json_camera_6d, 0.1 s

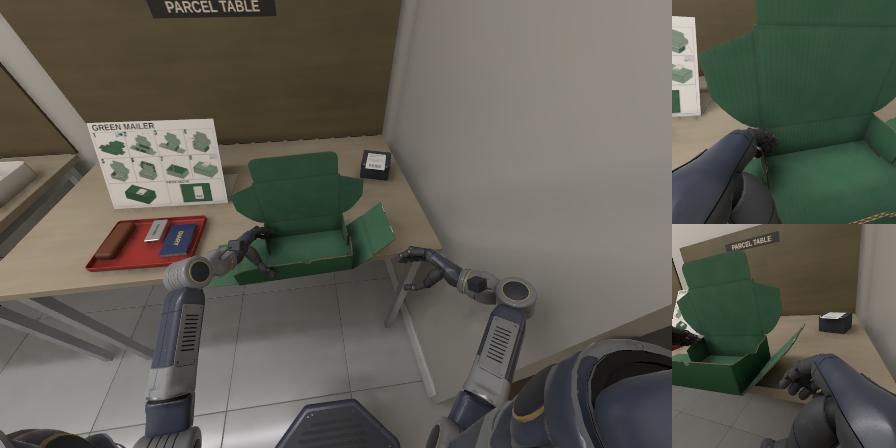R 183 128 636, -74 40 54, -12 -87 47, 60, tips 15 9 124, 21 85 126, 4 84 125, -12 85 122, -28 87 109. L -184 81 689, 60 37 71, 22 78 -58, 96, tips 15 23 117, 21 -117 118, 5 -117 119, -15 -116 116, -28 -114 95. Base. Head -6 47. Camera 1449, 0 -68 -73
{"right": {"position": [0.183, 0.128, 0.636], "rotation": [-0.660, -0.286, -0.695, -0.120, -0.872, 0.474], "gripper": 0.060, "thumb": [0.015, 0.009, 0.124], "index": [0.021, 0.085, 0.126], "middle": [0.004, 0.084, 0.125], "ring": [-0.012, 0.085, 0.122], "little": [-0.028, 0.087, 0.109]}, "left": {"position": [-0.184, 0.081, 0.689], "rotation": [0.770, -0.506, -0.389, 0.219, 0.781, -0.585], "gripper": 0.096, "thumb": [0.015, 0.023, 0.117], "index": [0.021, -0.117, 0.118], "middle": [0.005, -0.117, 0.119], "ring": [-0.015, -0.116, 0.116], "little": [-0.028, -0.114, 0.095]}, "base": [0.000, 0.000, 0.000], "head": [-0.112, 0.821]}

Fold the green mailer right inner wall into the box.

{"right": {"position": [0.184, 0.121, 0.643], "rotation": [-0.657, -0.303, -0.690, -0.111, -0.867, 0.486], "gripper": 0.060, "thumb": [0.015, 0.009, 0.125], "index": [0.020, 0.085, 0.126], "middle": [0.004, 0.084, 0.125], "ring": [-0.012, 0.085, 0.122], "little": [-0.028, 0.087, 0.109]}, "left": {"position": [-0.183, 0.084, 0.690], "rotation": [0.761, -0.516, -0.394, 0.214, 0.773, -0.597], "gripper": 0.096, "thumb": [0.015, 0.023, 0.117], "index": [0.021, -0.117, 0.118], "middle": [-0.012, -0.113, 0.118], "ring": [0.007, -0.111, 0.115], "little": [-0.028, -0.114, 0.095]}, "base": [0.000, 0.000, 0.000], "head": [-0.112, 0.821]}
